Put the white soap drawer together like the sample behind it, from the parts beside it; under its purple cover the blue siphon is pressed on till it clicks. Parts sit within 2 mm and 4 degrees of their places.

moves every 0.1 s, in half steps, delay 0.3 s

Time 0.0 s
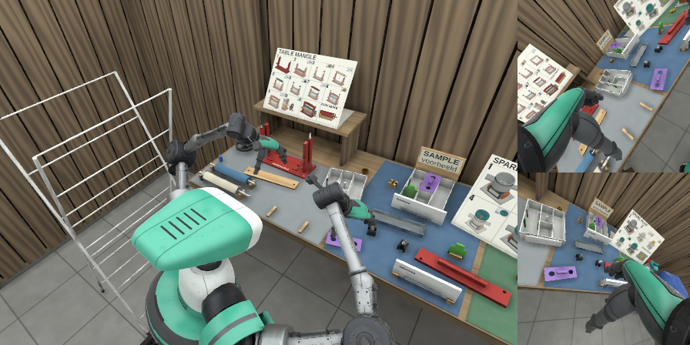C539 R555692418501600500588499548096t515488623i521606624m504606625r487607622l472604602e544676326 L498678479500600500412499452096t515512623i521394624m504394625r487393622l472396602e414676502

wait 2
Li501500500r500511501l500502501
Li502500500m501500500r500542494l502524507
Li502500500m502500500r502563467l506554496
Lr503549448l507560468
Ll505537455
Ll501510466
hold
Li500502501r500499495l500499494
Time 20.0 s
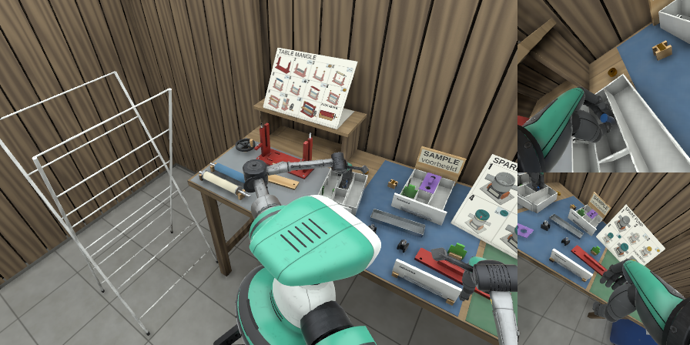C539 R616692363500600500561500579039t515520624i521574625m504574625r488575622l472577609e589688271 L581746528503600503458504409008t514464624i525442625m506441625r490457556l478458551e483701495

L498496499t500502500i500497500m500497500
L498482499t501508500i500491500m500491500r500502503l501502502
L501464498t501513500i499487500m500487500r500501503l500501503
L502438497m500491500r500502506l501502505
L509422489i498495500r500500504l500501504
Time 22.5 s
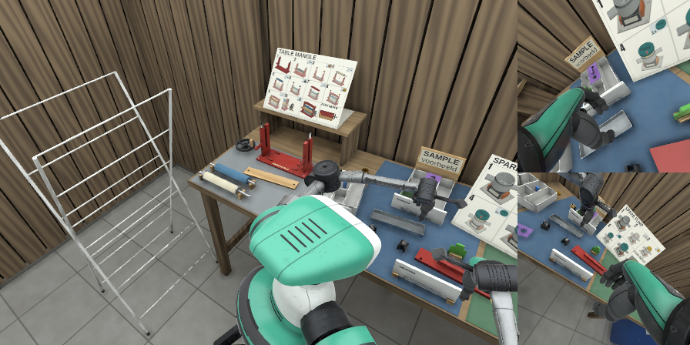C539 R616692363500600500561500579039t515520624i521574625m504574625r488575622l472577609e589688271 L637726455500600500445500417040t515481624i524426626m506426625r490460566l479461560e550694479

L554500428
L545500439500504497500
L536500454500504497500
L526500467
L514500483
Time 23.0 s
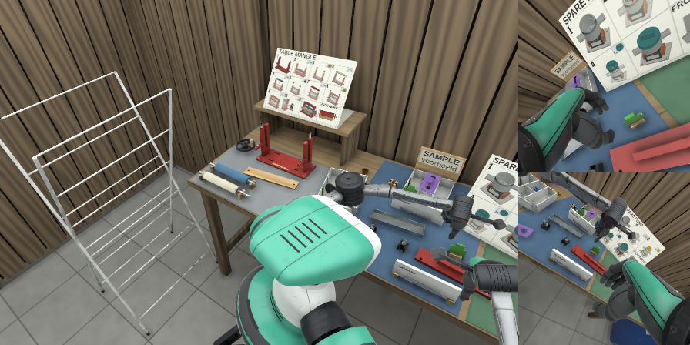C539 R616692363500600500561500579039t515520624i521574625m504574625r488575622l472577609e589688271 L653727434499600500442499419040t515481624i524426626m506426625r490460566l479461560e566692458

hold
hold
hold
hold
hold
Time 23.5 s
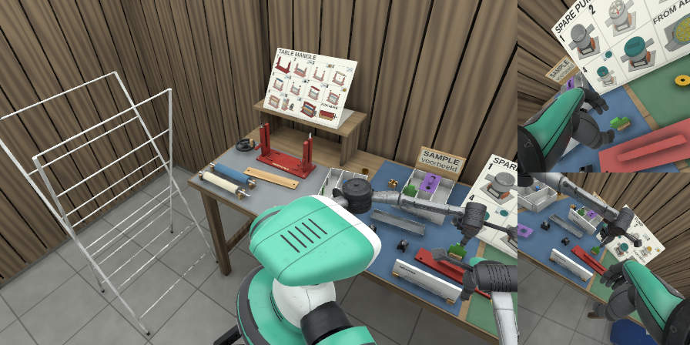C539 R616692363500600500561500579039t515520624i521574625m504574625r488575622l472577609e589688271 L658727428500600500441500420040t515481624i524426626m506426625r490460566l479461560e570692449

L502514504500502500500t500495500i500506500m500505500
L505530509
L507544513i500506500m500505500
L506548512t500496500i500505500m500505500
L502542507500502500500m500504500e498514509
L502530501t500496500
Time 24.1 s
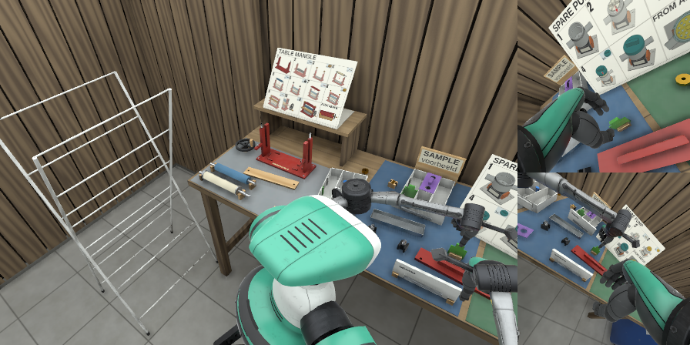C539 R616692363500600500561500579039t515520624i521574625m504574625r488575622l472577609e589688271 L659730429500600500440500420032t515477624i524430626m506430625r490460566l479461560e569694450

L500516500i500502499m500502499
Lt501491498i499505498m500505498r500500498l500499498
Lt500499500i500501500m500501500r500500501l500499500
Li500498501m500499501r500500501
Ll500500501
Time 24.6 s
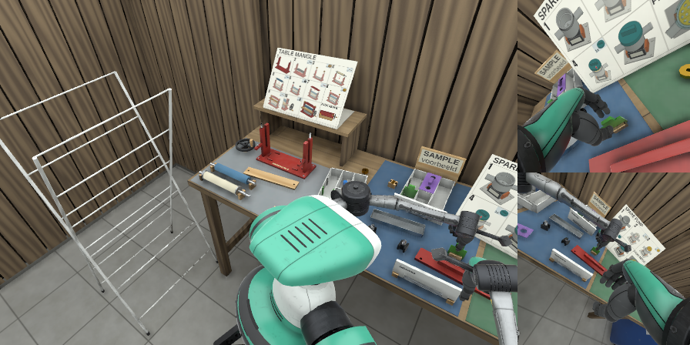C539 R616692363500600500561500579039t515520624i521574625m504574625r488575622l472577609e589688271 L660739430500600500439500421022t515472624i524436625m506435625r490460566l479461560e569697451

hold
Lm500499500
hold
hold
Rt500496501i500505501m500502501r500499499
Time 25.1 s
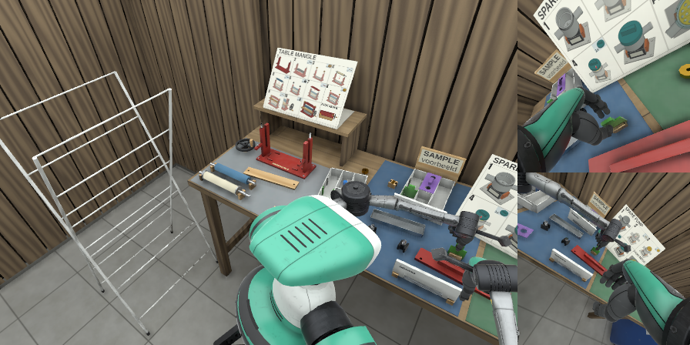C539 R616692363500600500561500579039t515520624i521574625m504574625r488575622l472577609e589688271 L660739430500600500439500421020t515471624i523436626m506436625r490460566l479460560e569698452

Rt500486502i501514502m500510502r500486494l501494499
Rt500477501i502524501m501521502r501473479l504476491
Rt500474498i502524498m502526499r502468456l507462470
Rt500481497i502514497m502521498r502482458l505472459
Ri501506498r501494473l502489463
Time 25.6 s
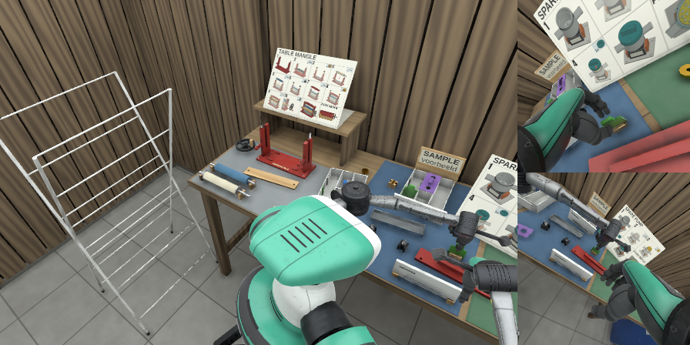C539 R616692363500600500561500579057t515511626i522585627m504581627r488566617l473573608e589688271 L660739430500600500439500421021t515471624i523436626m506435625r490460566l479461560e569698452

Rl500499483
Rr500500498l501500496
Rt500503501i500499500m500497500r500501496l500500497 Lt500497500i500504500m500503500
Rt500508501i500493500m500491500l500501497 L499502502t500495500i500506500m500505500
Rt500511501i500490500m500488500r500500497 L499506502i500506500m500505500
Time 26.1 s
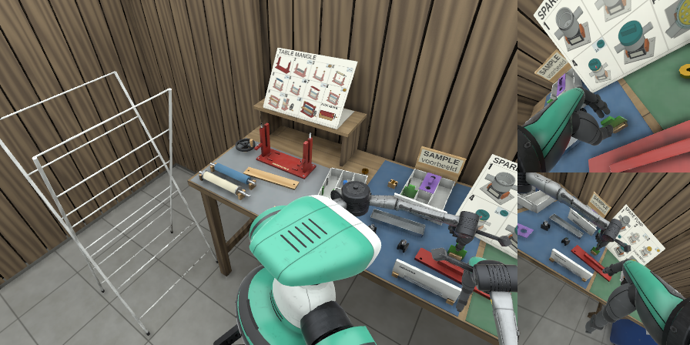C539 R616692363500600500561500579096t515488623i524603625m506606625r490540570l479538562e589688271 L660739430500600500439500421021t515471624i523436626m506435625r490460566l479461560e569698452

Rt500511500m500488500 Lt500496500i500506500m500505500
Rt500512500i500491499m500488500 Lt500496500i500506500m500505500
Rt500513500i500489500m500488500 Lt500496500i500507499m500505500
Rt500514500i500489500m500488500 Lt500501500i500502499m500505500
Rt500512500i500488500m500489500 Lm500505500
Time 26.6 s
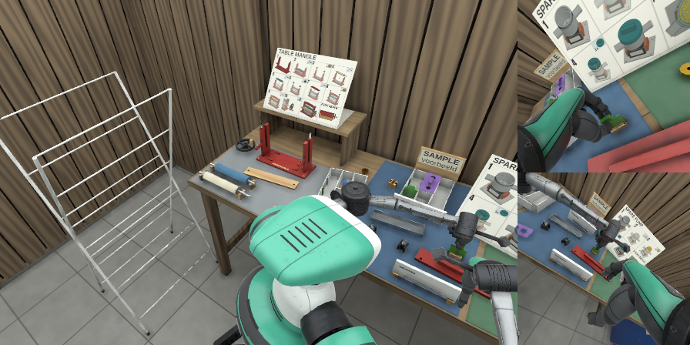C539 R616692363500600500561500579076t515501624i523592626m506592625r490540566l479539560e589688271 L660740431500600500439500421008t515466624i523443626m506442625r490460566l479461560e569698452

Rt500502500i500499500m500499500 Lt500495498i500503499m500501499
Rt501506499i500497499m500497499r500500498l500500498 Lt501488497i499505499m500501498r500500498l500500499
R500502503t500502500i500497500m500497500r501500500l501500500 L500496500t501484496i499507498m500503498r500500497l500500497
R500512513t500499500i500499500m501500500r500500501l500500501 L499482502i498508498m499505498r500500497l501500497
R502526527t500503500i500498500m500498500r499500500l500500501 L499464502t501487496i498509497r500500497
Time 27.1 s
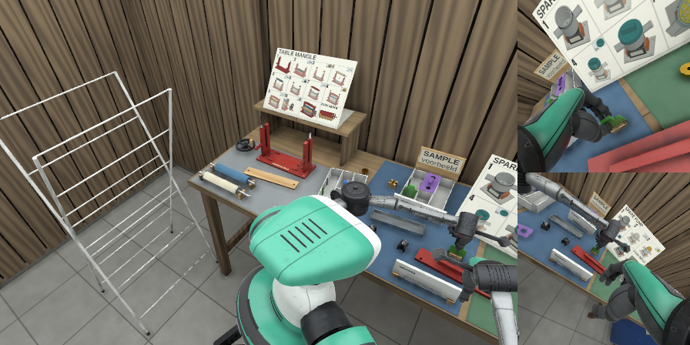C539 R616692363500600500561500579048t515516624i523578626m506578625r490540566l479539559e589688271 L660740431500600500439500421005t515466624i524446626m506446625r490460566l479461560e569698452

R506542548t500501500r499500500 L500442500m499506497r500500497l501499498
R508556565t500503500i500498500 L500422500r500500497l500500498
R509568576t500507499i500496499m500496499r500500498l501500498 L499404502
R508574580t500501500i500499500m500500501r501500500l501500500 L495396506t502487496r500500497l500500498e497446485
R510576581t500498501i500501501m500501501l500500501 L488398519e490446497
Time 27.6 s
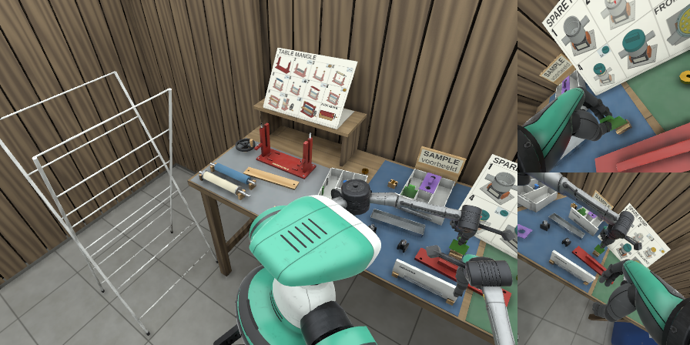C539 R617699370500600500561500579040t515519624i523575625m506575625r490540566l478539559e592689274 L660731431500600500439500421003t514464625i524447626m506445625r490460561l479460556e569695451

R510572579t500496501i500502501r500500501 L480402535
R507564572 L471416556500502500500m500505497r500499498l500499498
R506554561 L464428571500504500500
R506542548 L458440579500504500500
R504530534 L457444581500504500500t503487496r499499499l500499499
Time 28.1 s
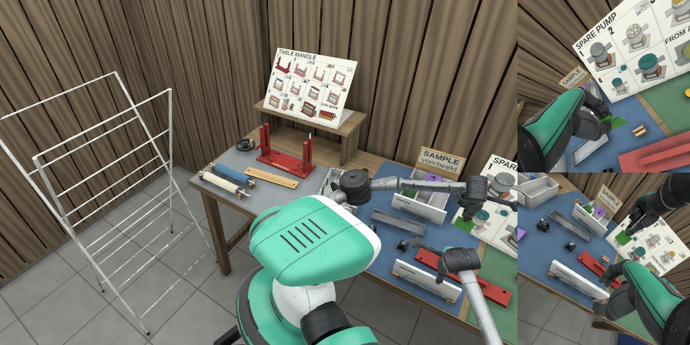C539 R619718391499600500561500579040t515520625i523574626m506574625r490540566l478539560e601693288 L657705436500600500439500421003t514464625i524447626m506445625r490460558l479460553e567683450

R502516517 L456446582502504501500e460482555
L457446584502504501500e459480546
L457446581500504500500r500498499e460482542
L458450579500504500500e460486538
L463454573500504500500
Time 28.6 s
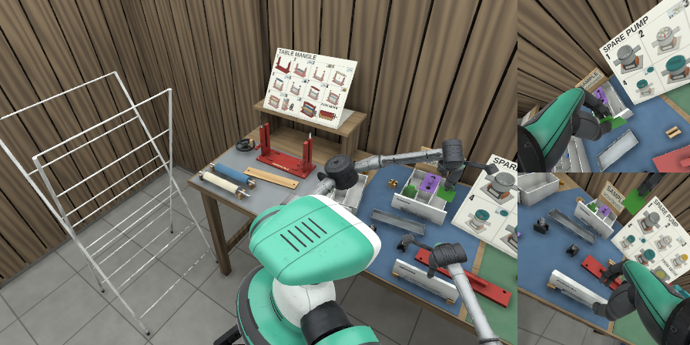C539 R620727400500600500561500579040t515519625i523574626m506574625r490540566l478539560e605696296 L646690457500600500436500423003t515464625i524447626m506445625r490458556l478458551e558678464

L468458564
L472468552502502501500
L479474537502502501500
R500500500 L490484520
L497494508
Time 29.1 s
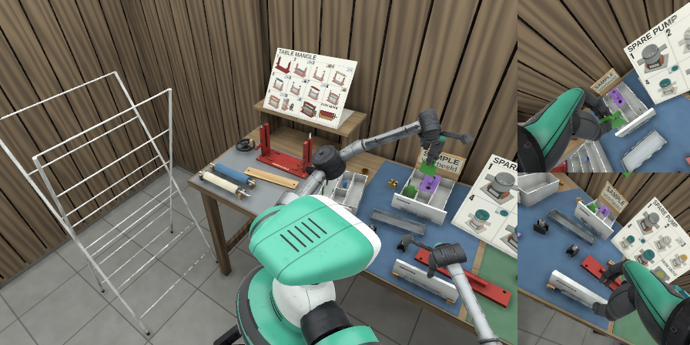C539 R620727400500600500561500579040t515519625i523574626m506574625r490540566l478539560e605696296 L636678476500600500433500425003t515464625i524447626m506445625r490457555l478458551e549674473

hold
Li497509496m500505498
R499500502t500504500i500496500m500497500 L498500499
R499514504t500506500i500494500m500495500
R498530509t500506500i500494500m500495500
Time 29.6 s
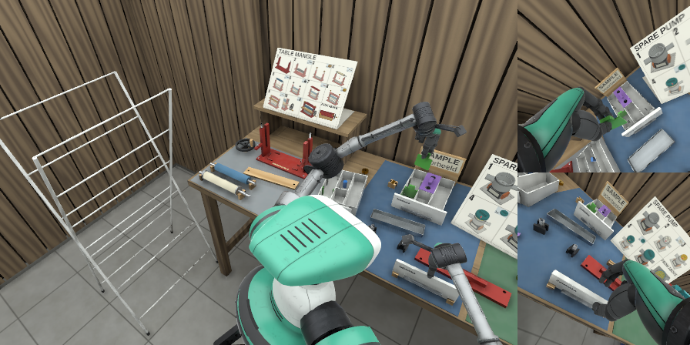C539 R620727400500600500561500579040t515519625i523574626m506574625r490540566l478539560e605696296 L634675480500600500433500426003t515464625i524447626m506445625r490457555l478458551e547673474

R497542510500498500500t500501500i500499500m500499500
R498546509t500505499i500497499m500497499r500500499l501500499
R499542504t500502500i500498500m500497500r500501500l501500500
R497532500t500503499i500497499m500498499r500501500e500506497
R498514499t500507498i500496499m500497499r500500498l500500498
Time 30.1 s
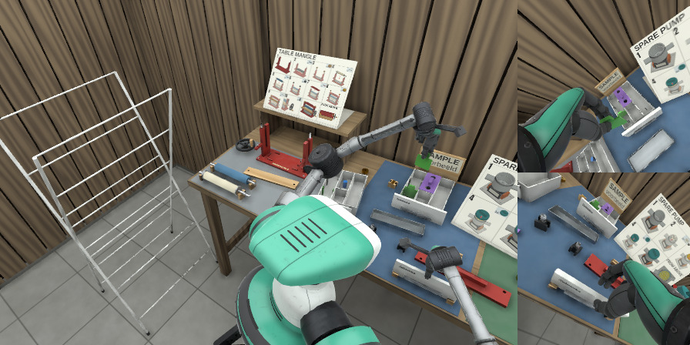C539 R620733402500600500560500580029t515525625i523569626m506570625r490540566l478539560e605698297 L634676480500600500433500426003t514464625i523447626m507445625r490457555l478458551e547673475

Rt500499500i500501500m500499500r500499500l500499500
R500498500m500500501r500500501
R500500500l500500501
hold
hold
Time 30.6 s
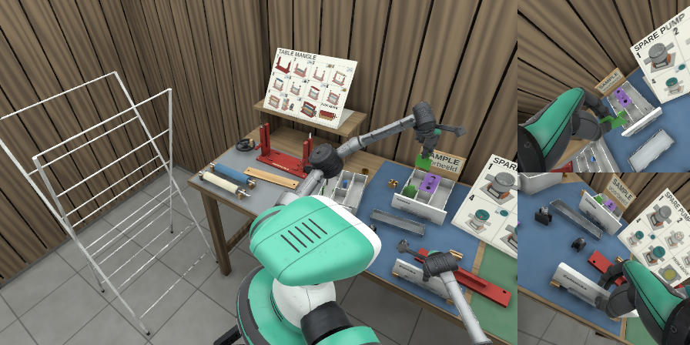C539 R620739402500600500560500580021t515529624i523565625m506566625r490540565l479539559e605700297 L634675480500600500433500426003t514464625i523447626m507445625r490457555l478458551e547673475

hold
R498496499t500505500i500496500m500495500 Lt504487496
R498494496
R500494497i500496500m500495500
Rt500504500i500495500m500495500
Rm500495500
Rt500504500i500495500m500495500
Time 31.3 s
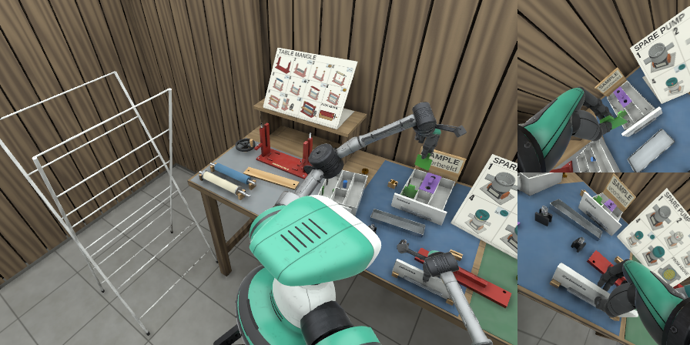C539 R620739402500600500560500580018t515530624i523564625m506563625r490540566l479539560e605700297 L634676480500600500433500426003t515464625i523447626m507445625r490457555l478458551e547673475

Rt500499500i500495500
Ri500495500m500500499
Rt500502500i500499500m500498499
R498498499t500509498i500499499m500496498r500500499l500500499
R498484499t501514496i499498498m500494498r500500497l501500497
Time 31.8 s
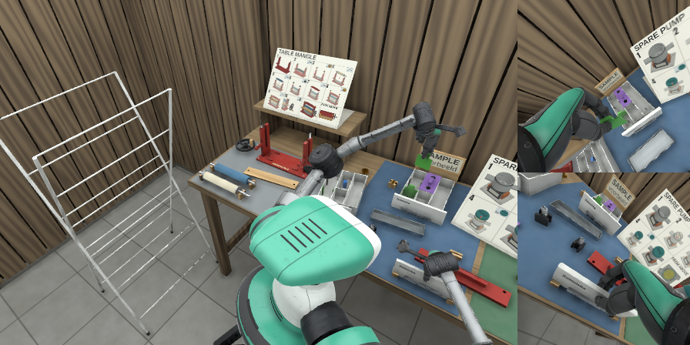C539 R620738402500600500560500580010t515532625i524557626m506557626r490540566l479539560e605700297 L634675480500600500433500426003t515464625i523447626m507445625r490457555l478458551e547673475

R500464500t501515495i499495498m500494497
R500440503t501513496m499493497r500500497l501501497
R499424502r500500497
R499418502i499494498r500500497l500500498
R500422500m500493497r500500497l500500498
